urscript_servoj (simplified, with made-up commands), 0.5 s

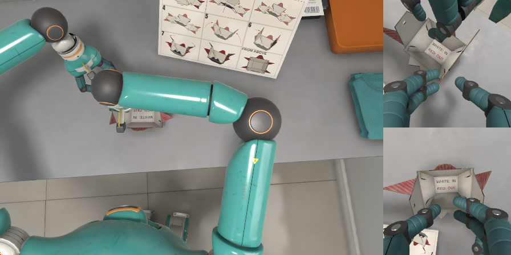R joints 124 38 -77 98 98 -88 -8, 460 33 990, 14 2 -99, -9 100 1, 18, tips 0 -18 146, 12 17 147, -12 17 147. L joints 120 61 -87 85 126 -84 -4, 512 119 988, -22 -27 -94, -64 77 -7, 23, tips 0 21 146, 12 -19 147, -12 -20 147. Torso joints 418. Base. Camera 242 -149 1772, 21 2 -98, 8 -100 0
right: servoj([2.1607, 0.6697, -1.3408, 1.7171, 1.7089, -1.5380, -0.1345])
right: rq_move(219)
right: set_thumb([0.000, -0.018, 0.146])
right: set_index([0.012, 0.017, 0.147])
right: set_middle([-0.012, 0.017, 0.147])
left: servoj([2.0939, 1.0586, -1.5257, 1.4822, 2.2012, -1.4641, -0.0650])
left: rq_move(209)
left: set_thumb([0.000, 0.021, 0.146])
left: set_index([0.012, -0.019, 0.147])
left: set_middle([-0.012, -0.020, 0.147])
set_torso([0.418])
set_base([0.000, 0.000, 0.0000])

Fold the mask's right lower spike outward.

right: servoj([2.0364, 0.6417, -1.4045, 1.7364, 1.5789, -1.4457, -0.1156])
right: rq_move(218)
right: set_thumb([0.000, -0.019, 0.145])
left: servoj([2.0910, 1.0441, -1.5249, 1.4681, 2.1989, -1.4631, -0.0659])
left: rq_move(208)
left: set_index([0.012, -0.020, 0.147])
